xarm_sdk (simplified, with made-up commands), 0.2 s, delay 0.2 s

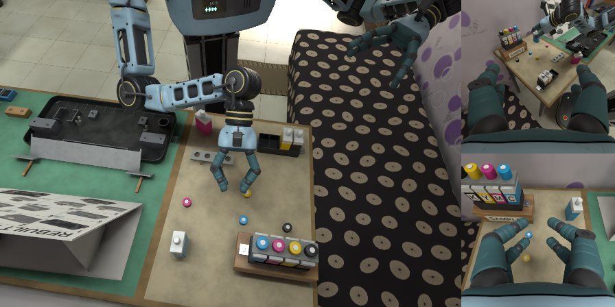R 574 -115 160, 70 -27 -66, -36 -93 -1, 27, tips 19 -22 131, 19 22 131, -19 22 131, -19 -22 131. L 421 279 290, 32 -85 -41, -94 -35 1, 112, tips 19 66 131, 19 -66 131, -19 -66 131, -19 66 131. Base. Camera 785 -204 679, -48 17 -86, 29 96 3
right.set_servo_cartesian([574.1, -115.3, 160.0, -179.3, -48.7, -21.8])
right.set_gripper_position(209)
right.move_thumb(18.6, -21.9, 130.7)
right.move_index(18.6, 21.8, 131.1)
right.move_middle(-18.6, 22.2, 131.4)
right.move_ring(-18.6, -22.2, 130.9)
left.set_servo_cartesian([420.8, 279.4, 290.4, 178.5, -65.5, -68.0])
left.set_gripper_position(850)
left.move_thumb(18.6, 66.1, 131.0)
left.move_index(18.6, -66.2, 131.0)
left.move_middle(-18.6, -66.2, 131.0)
left.move_ring(-18.6, 66.2, 131.0)
base.move(0.0, 0.0, 0.0)

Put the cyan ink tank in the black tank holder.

right.set_servo_cartesian([621.2, -220.6, 148.9, -180.1, -49.1, -43.0])
right.set_gripper_position(206)
right.move_thumb(18.6, -22.0, 130.7)
right.move_middle(-18.6, 22.3, 131.4)
right.move_ring(-18.6, -22.3, 130.9)
left.set_servo_cartesian([420.6, 279.5, 290.5, 178.7, -65.5, -68.2])
base.move(-0.1, 0.0, 0.0)
